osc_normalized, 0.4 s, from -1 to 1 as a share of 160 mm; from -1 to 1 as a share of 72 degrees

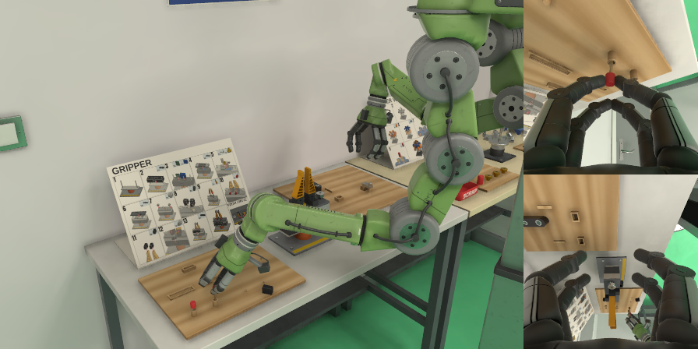R 433 -255 229, 7 25 -97, -96 26 0, 60, tips 19 -38 146, 18 38 147, -18 38 146, -18 -38 146. L 493 410 77, 50 28 -82, -50 87 0, 7, tips 18 10 146, 18 -13 145, -18 -3 146, -18 6 146. Base. Camera -190 1054 762, 57 -72 -40, -78 -62 -2

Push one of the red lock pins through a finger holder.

[0.000, 0.000, 0.000, 0.000, 0.000, 0.000, 0.04, 0.000, 0.000, 0.000, 0.000, 0.000, 0.000, 0.000, 0.000, 0.000, 0.000, 0.000, 0.000, -0.079, -0.325, 0.128, 0.136, 0.049, -0.279, 1.00, 0.000, 0.000, 0.000, 0.000, 0.000, 0.000, 0.000, 0.000, 0.000, 0.000, 0.000, 0.000, 0.000, 0.000, 0.000]
